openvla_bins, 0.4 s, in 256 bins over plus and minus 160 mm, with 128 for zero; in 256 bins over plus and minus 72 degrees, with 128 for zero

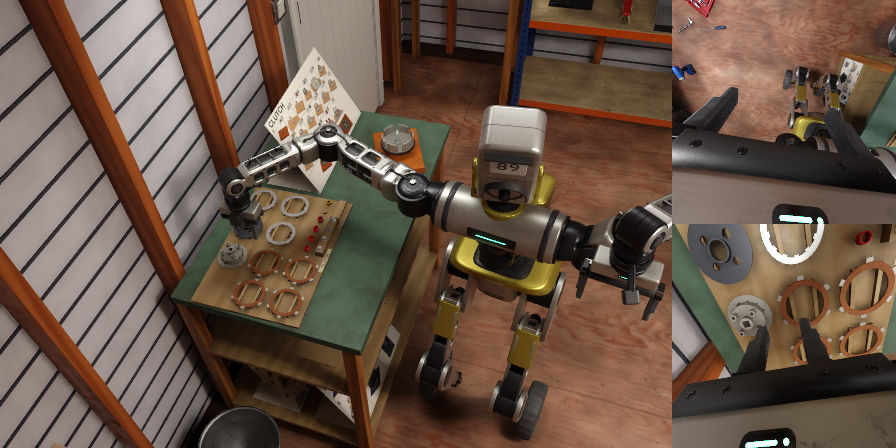R -253 26 1884, 11 66 74, 93 19 -30, 39. L 520 146 1223, 10 66 75, -88 -30 38, 110. Base. Camera 1527, -10 -66 -75

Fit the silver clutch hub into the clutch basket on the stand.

82 144 156 128 127 128 90 128 128 128 128 128 128 255 128 128 128
